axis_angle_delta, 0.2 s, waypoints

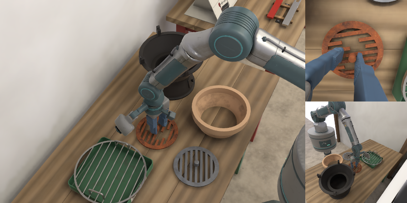R 601 235 25, -1 0 -100, 1 100 0, 32. Camera -1 787 1218, 46 -42 -78, -70 -72 -3

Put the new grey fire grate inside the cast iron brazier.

position: -0.7 0.3 3.1
